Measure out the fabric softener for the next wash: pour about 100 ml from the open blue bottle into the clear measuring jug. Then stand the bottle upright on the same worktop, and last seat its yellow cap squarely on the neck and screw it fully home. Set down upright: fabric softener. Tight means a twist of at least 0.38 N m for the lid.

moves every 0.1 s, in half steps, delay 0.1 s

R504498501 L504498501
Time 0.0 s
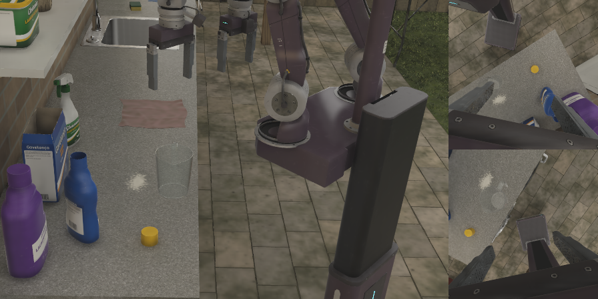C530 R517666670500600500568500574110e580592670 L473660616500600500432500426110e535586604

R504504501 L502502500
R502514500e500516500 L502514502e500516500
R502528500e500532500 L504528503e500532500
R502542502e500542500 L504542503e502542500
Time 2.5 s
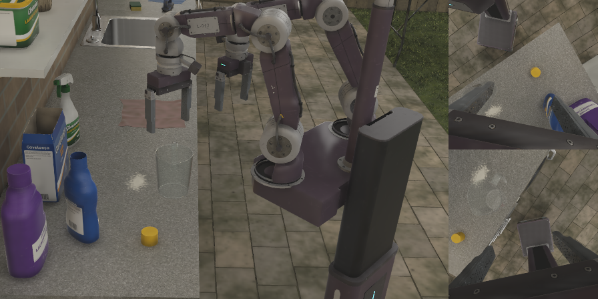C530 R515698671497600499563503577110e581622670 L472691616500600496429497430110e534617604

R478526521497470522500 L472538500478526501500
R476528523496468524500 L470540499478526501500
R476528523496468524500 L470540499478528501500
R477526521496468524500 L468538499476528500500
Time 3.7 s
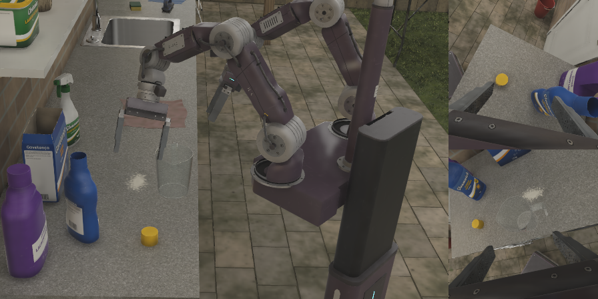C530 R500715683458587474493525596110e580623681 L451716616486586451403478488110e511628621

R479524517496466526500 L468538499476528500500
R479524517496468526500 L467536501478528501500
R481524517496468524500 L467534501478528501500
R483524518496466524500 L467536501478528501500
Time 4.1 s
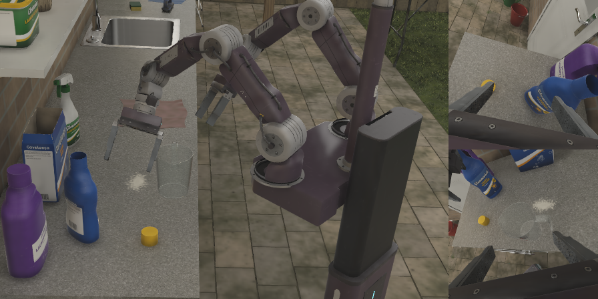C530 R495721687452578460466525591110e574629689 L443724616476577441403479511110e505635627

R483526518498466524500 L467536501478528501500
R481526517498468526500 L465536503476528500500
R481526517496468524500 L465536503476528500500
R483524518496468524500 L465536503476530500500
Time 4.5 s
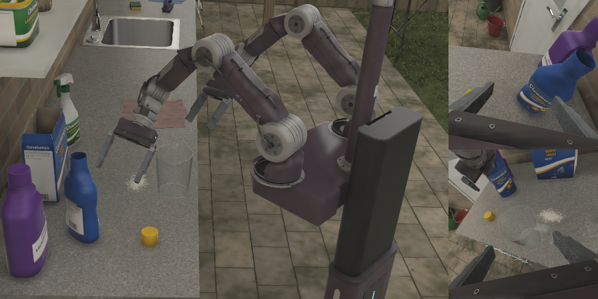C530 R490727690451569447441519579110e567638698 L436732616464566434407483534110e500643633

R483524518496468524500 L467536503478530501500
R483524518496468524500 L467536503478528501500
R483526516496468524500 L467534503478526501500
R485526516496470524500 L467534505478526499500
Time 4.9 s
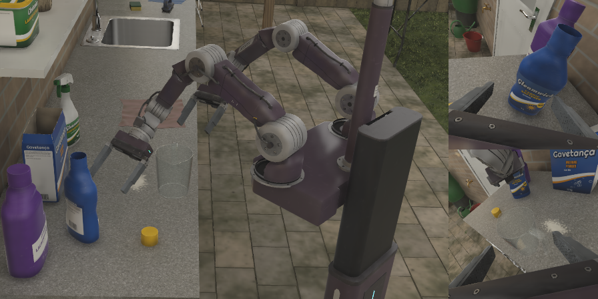C530 R486732694455559433422510562110e560653708 L428740617451555433416491554110e496653638

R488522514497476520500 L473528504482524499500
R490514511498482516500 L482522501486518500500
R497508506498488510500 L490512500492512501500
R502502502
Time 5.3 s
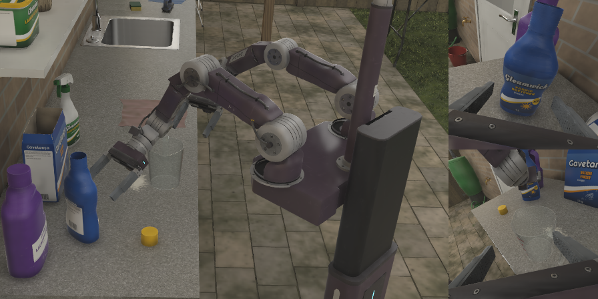C530 R483736697460552424412501547110e556670713 L422746618441547434425500566110e493661640

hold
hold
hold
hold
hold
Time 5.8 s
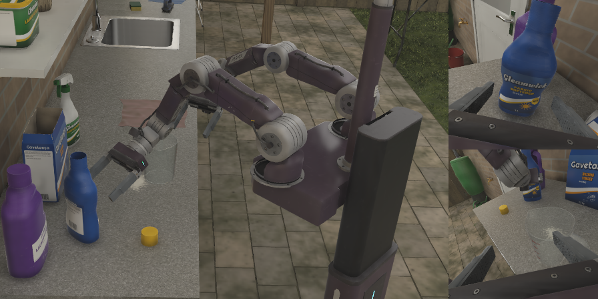C530 R483737697460552424411500546110e556673714 L422746618440547435426500568110e493662640

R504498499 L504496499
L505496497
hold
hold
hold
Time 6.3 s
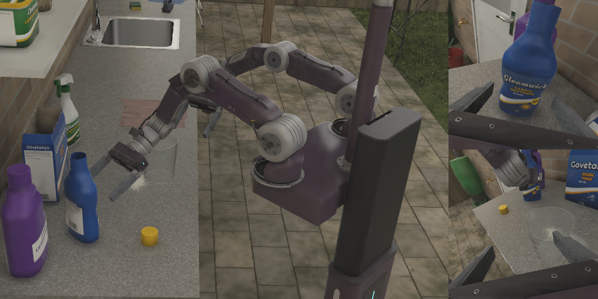C530 R483737697460552424411500546110e556673714 L422746617440547435426500568110e493662640

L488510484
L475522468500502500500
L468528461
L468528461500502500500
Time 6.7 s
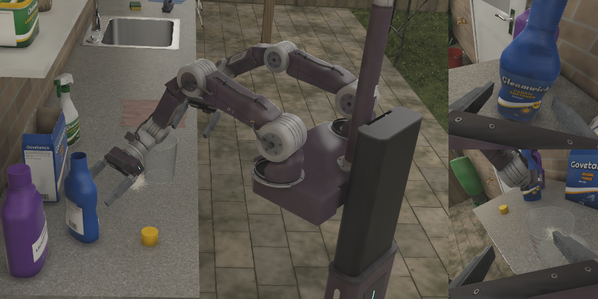C530 R483737698460552424411500546110e556673714 L419749613440547435427500568110e491664638

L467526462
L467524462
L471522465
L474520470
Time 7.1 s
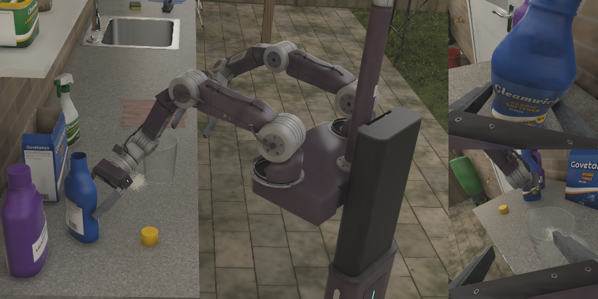C530 R483737697460552424411500546110e556673714 L411755605440547435427500568110e486670633

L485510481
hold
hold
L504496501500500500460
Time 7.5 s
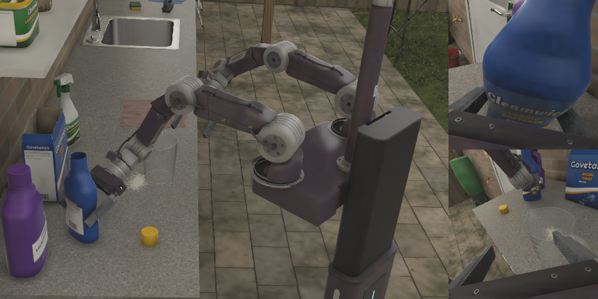C530 R483737697460552424411500546110e556673714 L408758602440547436427500568110e483674630

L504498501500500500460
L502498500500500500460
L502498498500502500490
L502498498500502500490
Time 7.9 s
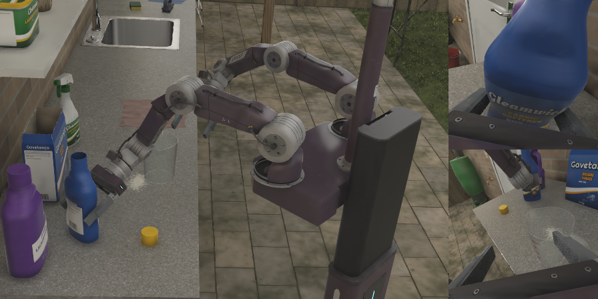C530 R483737697460552424411500546110e556673714 L408758602440547436427500568100e483674630

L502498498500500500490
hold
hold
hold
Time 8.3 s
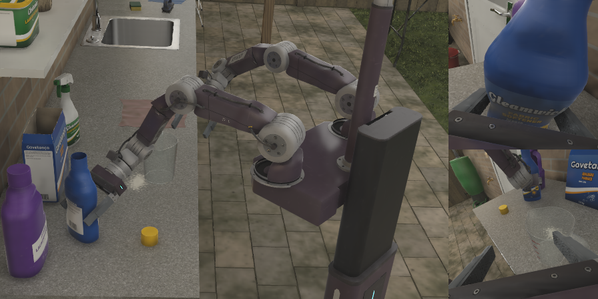C530 R483737697460552424411500546110e556673714 L408758602439547436427500569100e483673630

hold
R498498510500504500500 L509478506498502500500
R494498523500510500500 L518460515496506499500
R490498539500518502500 L537448534490514496500
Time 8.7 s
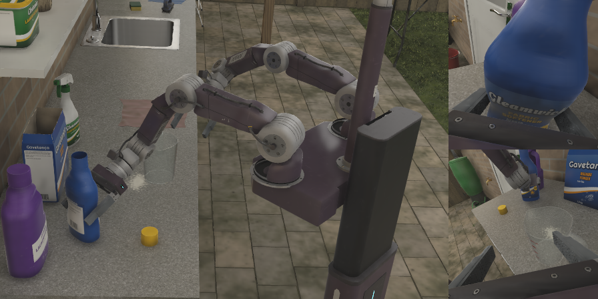C530 R482737699459552425412500548110e556673714 L409756603439547436428501570100e484672631

R488496551500522502500 L562452554485520494500
R487496555500524502500 L578464569481526493500
R488498553500524500500 L584478574479530493500
R488500541500520500500 L584486574477530490500
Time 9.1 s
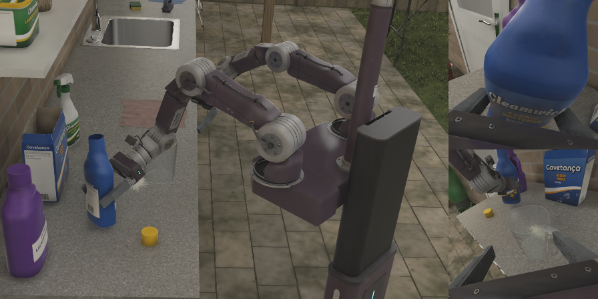C530 R479736709448551432421500561110e558674717 L421749614431544442441512580100e491662637

R489500529500514500500 L582490574478530488500
R496500514500508500500 L581490576480530489500
R501498504 L585488576479530491500
L587488576479530491500
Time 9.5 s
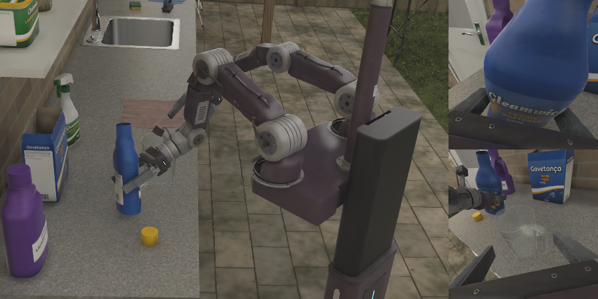C530 R477737714442551436426501567110e559675718 L438748630423542452461529587100e501659648

L586488574479532491500
L579488567477530490500
L566488557473524490500
L545488535469516491500
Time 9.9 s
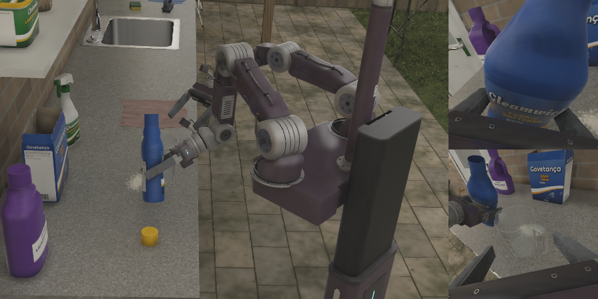C530 R477737714442551436426501567110e559675718 L454747645417541463483545588100e516657658

L524484514466508495500
L510480498466504495500
L506478491466500495500
L504476488466500497500
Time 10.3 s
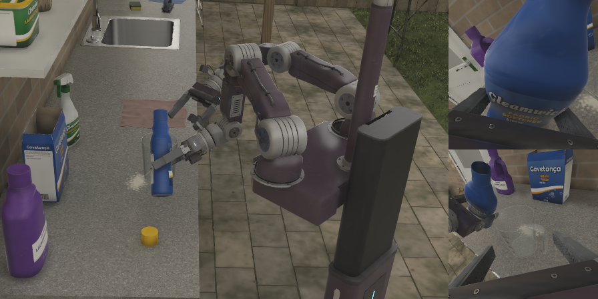C530 R477737714442551436426501567110e559675718 L459744648417536458490565575100e522658662

L504474488468500497500
L504476490474502498500
L503480492480500499500
hold
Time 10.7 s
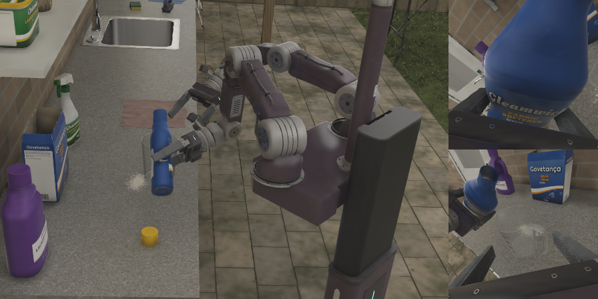C530 R477737714442551436426501567110e559675718 L459740646417528451492580559100e522659662

L502492498496500499500
hold
hold
hold
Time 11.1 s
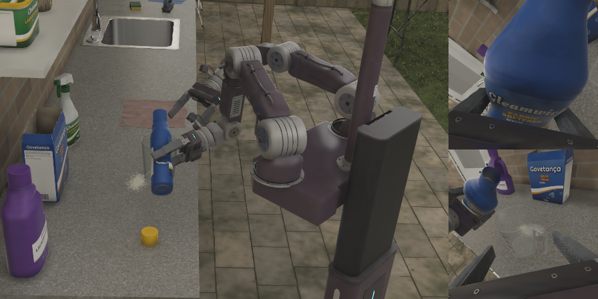C530 R477737714442551436426501567110e559675718 L459739646417527450492582557100e522660663

L504496499
hold
R505498497 L504496499
R505498495
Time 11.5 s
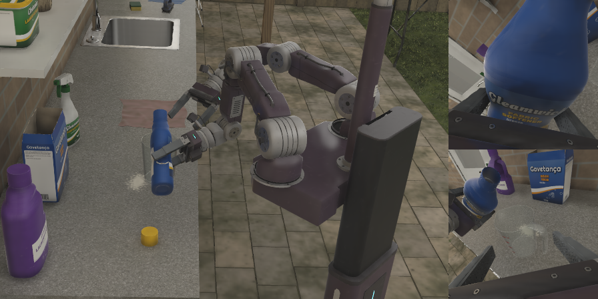C530 R477737714442551436426501567110e559675718 L459740646417527450492582557100e523660663

hold
hold
hold
L506494491490500498500
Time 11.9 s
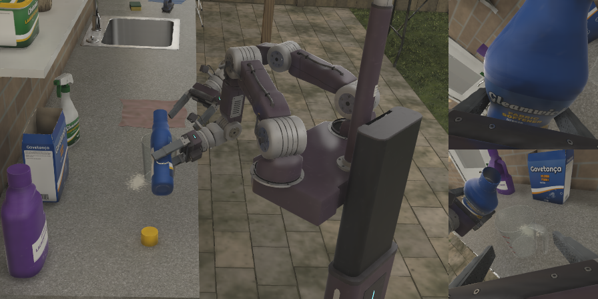C530 R477737714442551436426500568110e559674718 L459740646417527450492582557100e523660663

L506492485480500499500
L507494483474500498500
L506494485476500496500
L504492486480500497500
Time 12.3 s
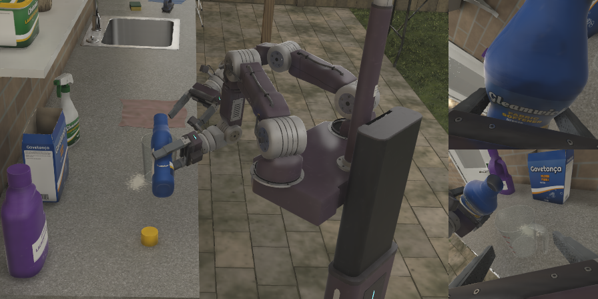C530 R477737714442551436426501567110e559674718 L460739643418521447494589545100e522663664

L504490488482500497500
L503492492486500500500
L503492494490500500500
hold
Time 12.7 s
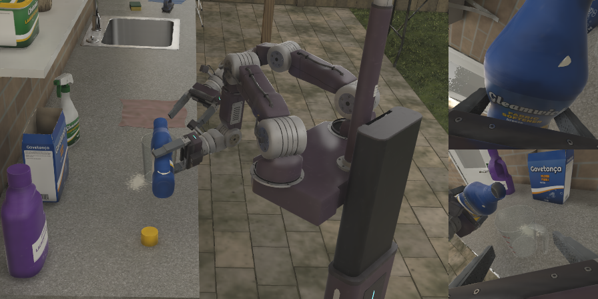C530 R477737714442551436426501567110e559674718 L460738641418516445495594534100e522665665

hold
hold
hold
hold
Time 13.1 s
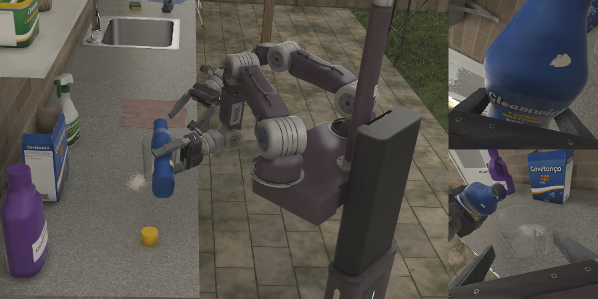C530 R477737714442551436426501567110e559674718 L460738641418515444495594533100e522666665

L504492499496500499500
L505488497492500499500
hold
hold
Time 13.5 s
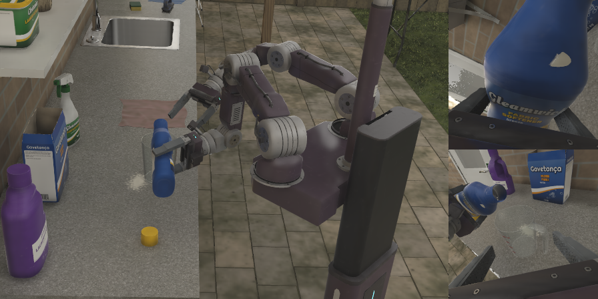C530 R477737714442551436426501567110e559674718 L460737641418514444496595530100e522666665

hold
hold
L503494496496500499500
L503492496492500499500
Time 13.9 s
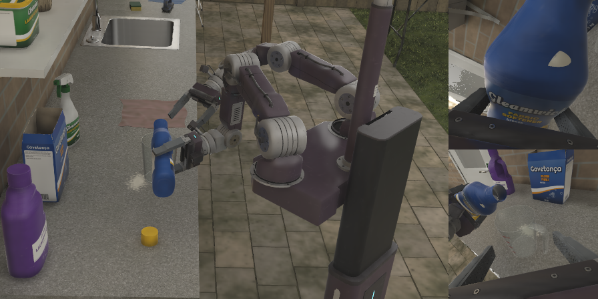C530 R477737714442551436426501567110e559674718 L460737641418514444496595530100e522666665

L503492496
hold
hold
hold
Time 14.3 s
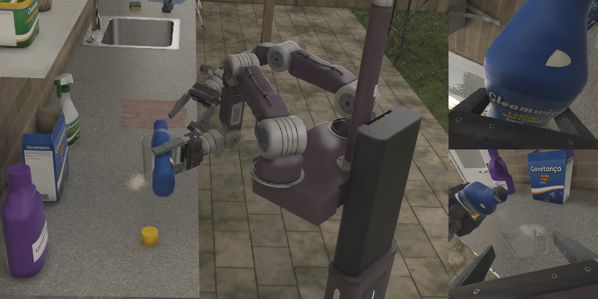C530 R477737714442551436426501567110e559674718 L460737641418512444496596526100e522666665

hold
L502492498496500499500
L503490496492500499500
hold
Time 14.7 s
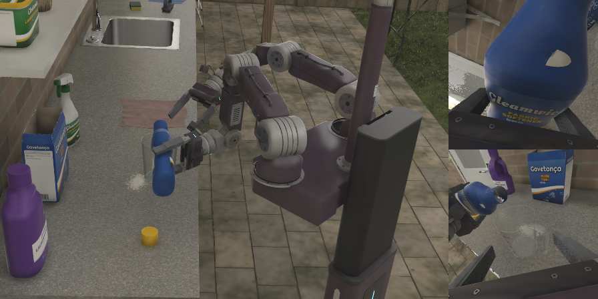C530 R477737714442551436426501567110e559674718 L460736640418512443497597524100e522666665

L502494498
hold
hold
hold
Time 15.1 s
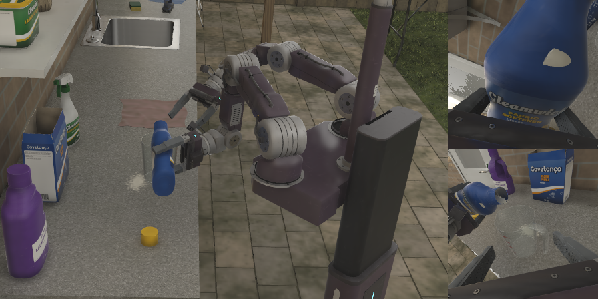C530 R477737714442551436426501567110e559674718 L460736640419511443497597523100e522667665

hold
L504490499496500501500
L505486497492500501500
L502488498494500499500
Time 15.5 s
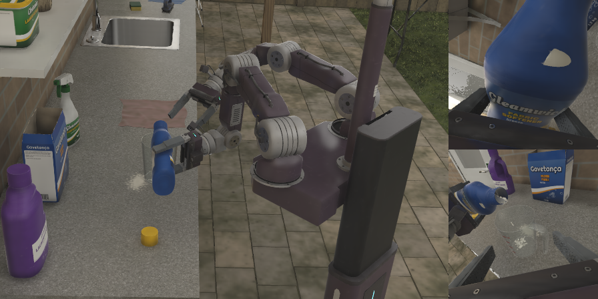C530 R477737714442551436426501567110e559674718 L460735640418510443497598521100e522667665

hold
hold
hold
hold
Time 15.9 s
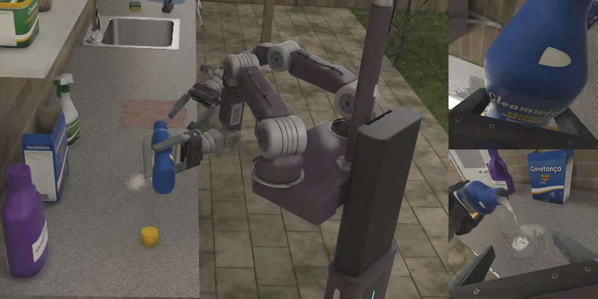C530 R477737714442551436426501567110e559674718 L460735640419509443497598519100e522667665

hold
L503494496498500500500
L503492496496500499500
hold
